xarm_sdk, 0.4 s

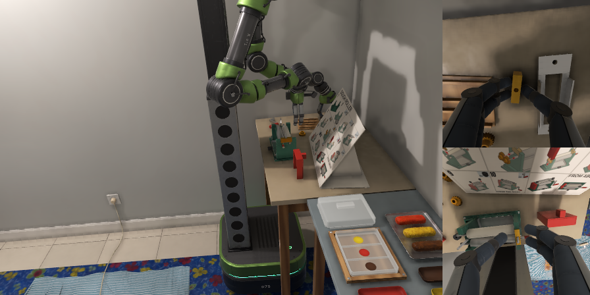R 201 -76 996, -1 -4 -100, 0 -100 4, 28, tips 0 -24 146, 12 22 147, -12 22 147. L 431 269 822, 0 0 -100, 99 -17 0, 14, tips 0 16 146, 12 -16 147, -12 -15 147. Base. Camera -43 -1403 1659, -7 86 -50, 99 1 -12
right.set_servo_cartesian([201.4, -76.4, 995.5, 177.9, 0.4, -0.2])
right.set_gripper_position(192)
right.move_thumb(0.0, -23.5, 145.8)
right.move_index(11.5, 21.8, 146.8)
right.move_middle(-11.5, 22.3, 146.9)
left.set_servo_cartesian([430.5, 269.0, 821.6, 179.9, -0.1, 80.2])
left.set_gripper_position(95)
left.move_thumb(0.0, 15.7, 145.8)
left.move_index(11.5, -16.0, 146.9)
left.move_middle(-11.5, -14.9, 147.0)
base.move(0.0, 0.0, 0.0)

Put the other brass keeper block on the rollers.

right.set_servo_cartesian([201.2, -76.5, 995.6, 177.9, 0.4, -0.2])
right.set_gripper_position(193)
right.move_thumb(0.0, -23.3, 145.8)
right.move_index(11.5, 21.9, 146.8)
right.move_middle(-11.5, 22.4, 146.8)
left.set_gripper_position(0)
left.move_thumb(0.0, 7.8, 143.3)
left.move_index(11.5, -10.1, 145.3)
left.move_middle(-11.5, -7.8, 145.1)
base.move(0.0, 0.1, 0.0)
